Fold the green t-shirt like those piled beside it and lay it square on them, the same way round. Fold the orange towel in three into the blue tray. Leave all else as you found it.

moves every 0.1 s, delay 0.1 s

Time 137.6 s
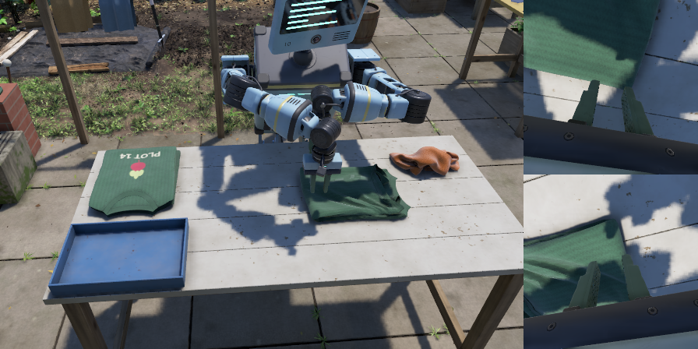C539 R544723507500600500400500494030e482661553 L546723554500600500400500494030e622677560

R492500500 L506500501
R484500499 L511500502
R479499499 L514500502
R476499500500500500503 L516499501500500500503
R475499501 L518499500
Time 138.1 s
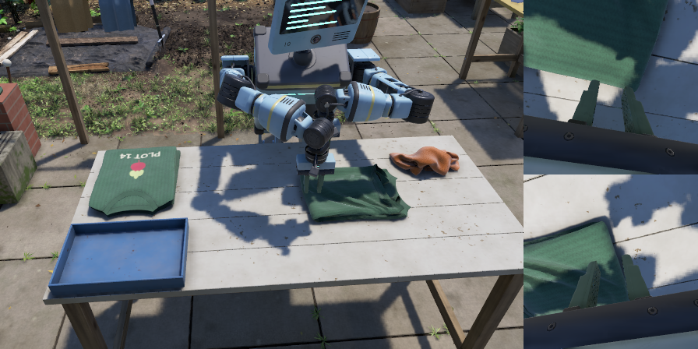C539 R538723507500600500400500494030e476660552 L550723554500600500400500494030e626677561

R473500502 L519500499
R472500505 L519500497
R472500509 L518500494
R473500514 L517500489
R474500519500500499503 L516501483500500500503
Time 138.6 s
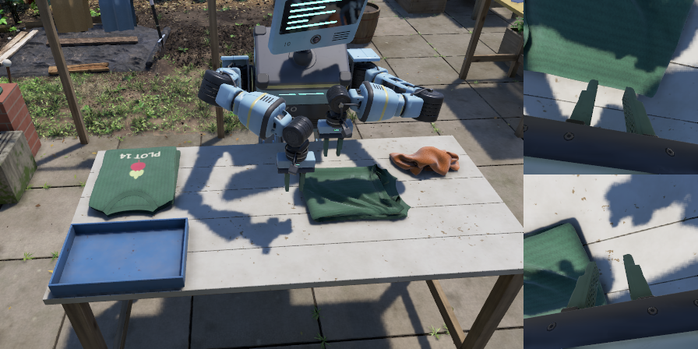C539 R523723509500600500400500494033e461657554 L560723553500600500400500494033e636679565

R477501527e468490512 L514501476500500499500e506499503
R480501534500500498503e468490514 L512501471500500497506e499497500
R485502540500500497500e467495514 L508501465500500497500e493498495
R488503543501501497503e467504512 L504502461500500497500
R494503545501500497500e474505510 L499503459500500497500
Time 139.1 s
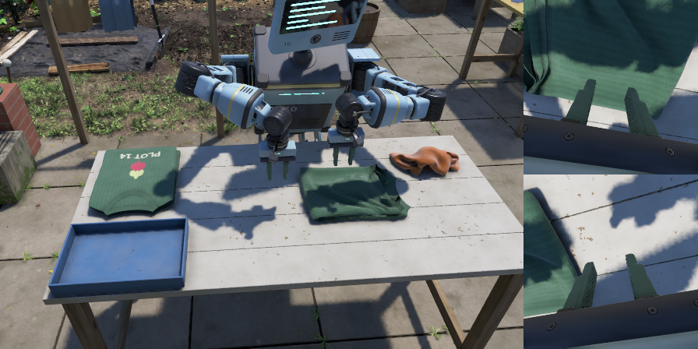C539 R511724526503600499400503494039e442653561 L568724539503600500400503494039e637679566

R499503545501500497500e480503509 L495503459500500497505
R504503541500500497500e486508504 L491504463500500497500
R508505536501500497504e493509500 L486504467500500497500
R513505528501500497500e502504497 L481505473499500497500
R517505521 L477505480499500497503
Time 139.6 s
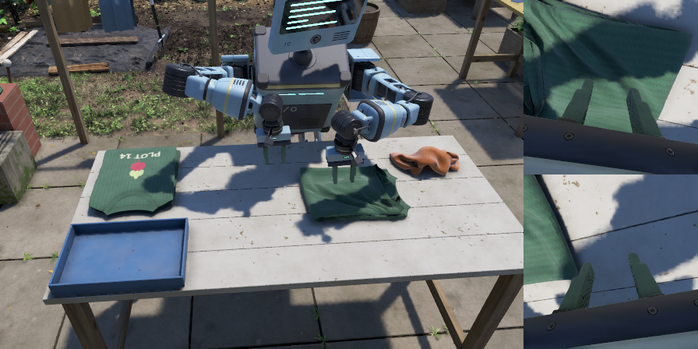C539 R511726549509600500401509495046e432656564 L564726518509600501401509494044e623679560

R521505515500500498500 L474505486500500498500
R523505510500500497500 L473505491500500498500
R524505505501500497500 L472505495499500497500
R524505502501500497503 L472505497
R522504500500500498500 L474505499500500498500
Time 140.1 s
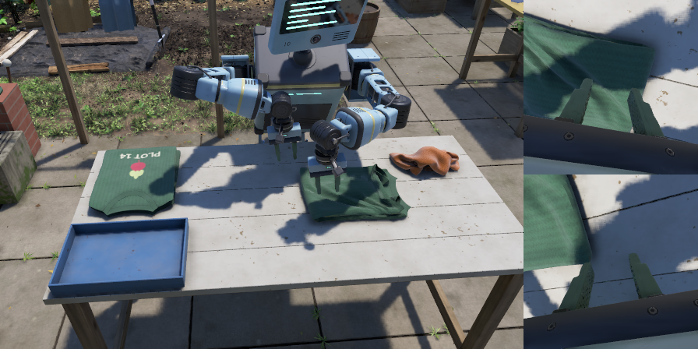C539 R523728557513599501401513495046e440657560 L550728510514599501401514494047e604679556

R522504499500500498500 L476504500500500498503
R520504499500500498500e517498495 L478504501500501498500
R516503499500500498500e514500496 L482503501
R509501499e507500498 L489502500
Re502501499
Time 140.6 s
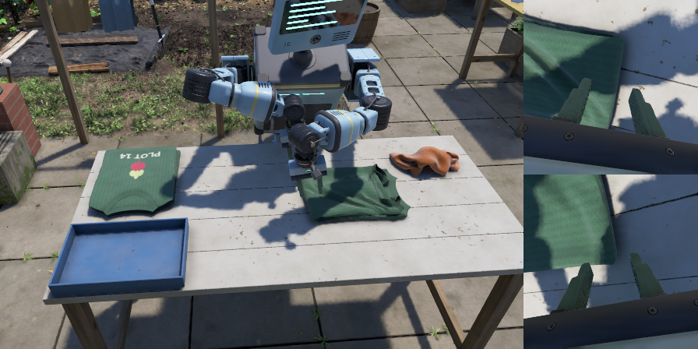C539 R534731556517599501402517495049e449657556 L538731510517598501402517495050e590680556

hold
R500500500
hold
hold
R502506499500500500497 L503506498500500500497
R504512498500500500494 L507513495500500500493
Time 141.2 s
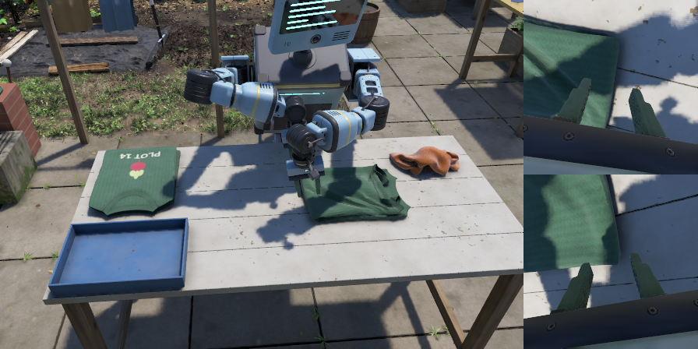C539 R534731556517598501402517495049e450657556 L537731510517599501402517495050e589680556

R505514497 L508516493
R505514497500500500497 L507515493500499500497
R504514497 L507514493
R504513497 L507514494e503504500
R503511498 L505512496
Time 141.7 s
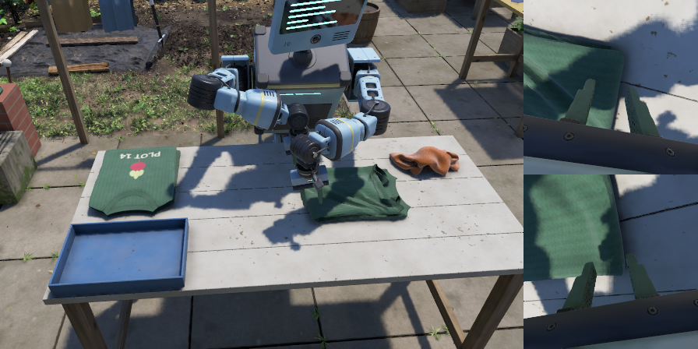C539 R537738555517598501402517495040e453661554 L541739507517598501402517495040e591685555

R501509499 L502509499
R500508500 L500508500
R500508501 L499507500
R500508501 L500507500
R500507500 L500508500
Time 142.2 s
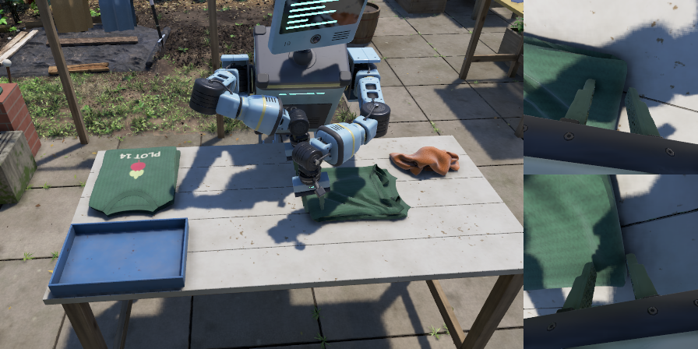C539 R538743554517598501402517495040e455664553 L542744506517598501402517494040e591687555

R500507500 L500508500
R500508500 L500508500
R500508500 L500508500
R500507500 L500507500
R500504500 L500504500
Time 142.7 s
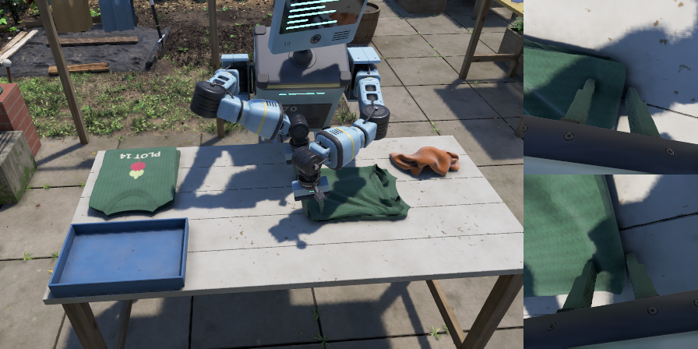C539 R538747554517598501402517495040e455667552 L542748506517598501402517494040e591689555

L500502500
hold
hold
R500501499500500500494 L501501500500500500494
R501501499500500500489 L501501500500500500488
R502501500 L501501500
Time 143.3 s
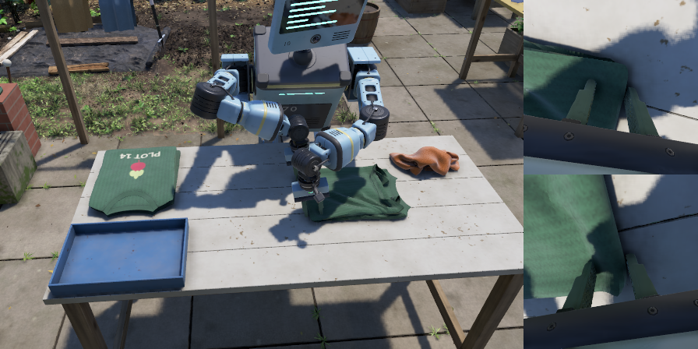C539 R538748554518598501402518495036e455667552 L542749506518598501402518494035e591690555

R501502500500500501492 L501502500500500501493
R501502500 L502502500
R501502500500500500492 L502502500501500500492
R502502500
R502503500500500501492e505496500 L501503500500500500492
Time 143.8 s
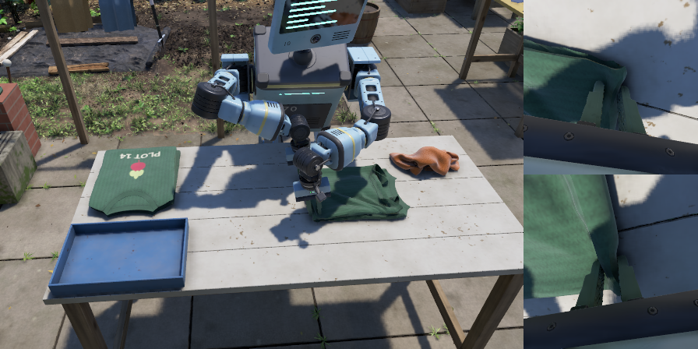C539 R539748554518598501402518495018e456667551 L543749506518598501402518494018e592690555

R502503500e505496500 L503503500
R501504500500500501493 L503503500500500501493
R501504500 L503503499
R501504500501500500495 L503505499501500500494
R502504500501500500495 L503505500501500500494
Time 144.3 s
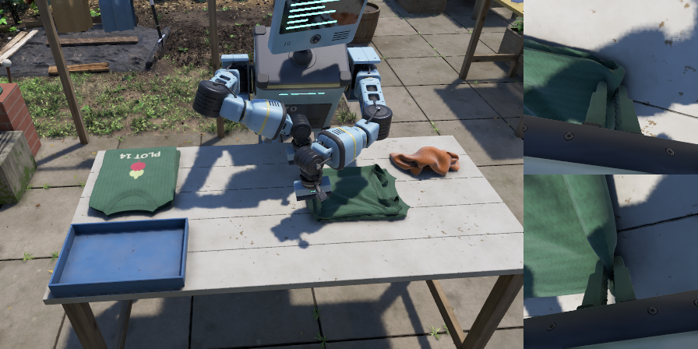C539 R540748554518598500402518495010e458666552 L544748506517599500402517494011e593689555

R502504500500500501495 L503506500501500500495
L503506500501500500495
L503506500501500500495
hold
R500504500501500500500
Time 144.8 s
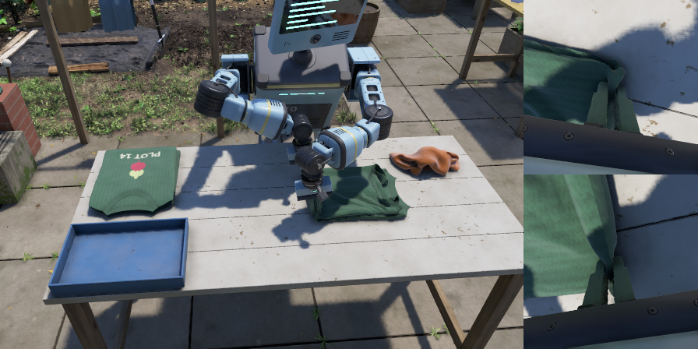C539 R540747555517598500402517495009e458666551 L544748506517599501402517495009e594689555

L502506500500500499500
hold
hold
R502500500 L503502500
R503495500 L505497500
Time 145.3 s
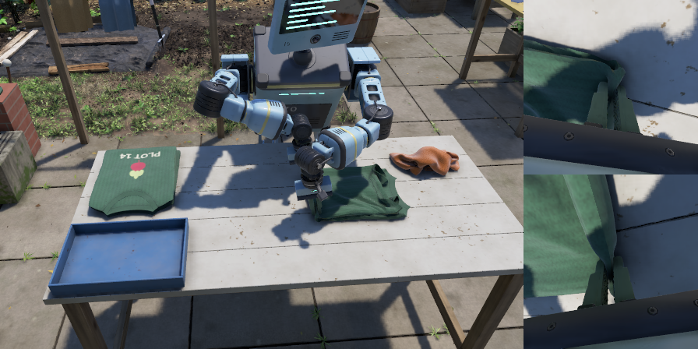C539 R540747555518598501402518495009e458666551 L544748506517599500402517495009e594689555

R504492499 L505494500
R504490499 L504491500
R503489500 L503489500
R503488501 L503487500e504490501
R504483501500500501500 L504483500500500502500e507487500
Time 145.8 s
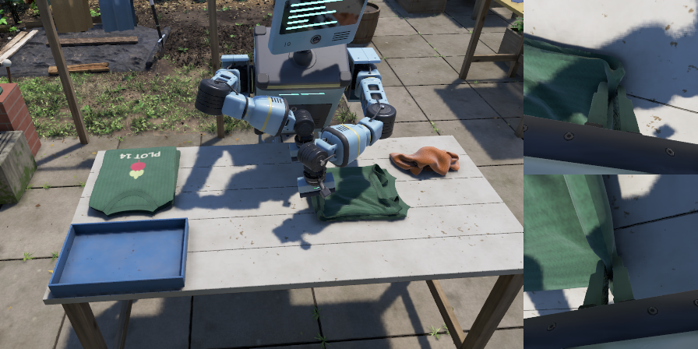C539 R542743554517599501402517495007e459664552 L546744506517598501402517495009e596687555

R505478501500500503500 L505478500500500503500
R505476500500500504500 L506476501500500503500
R505475500500500504500 L506475501500500504500
R505476500500500504500 L505476500500500504500
R505476501500500504500 L505476500500500504500
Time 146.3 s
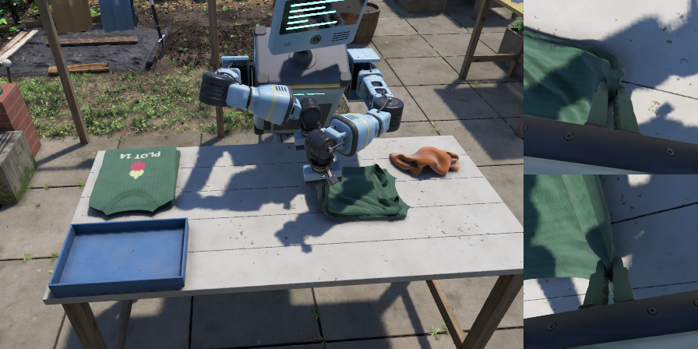C539 R544731555512599501401512495007e463658554 L549732506512599500401512495009e601681555

R505475500500500503500 L505476501500500503500
R505476501500500503500 L505476501500500503500
R505476501500500504500 L505476500500500504500
R505476500500500504500e512485507 L505476500500500504500
R505476500500500504500 L505476500500500504500
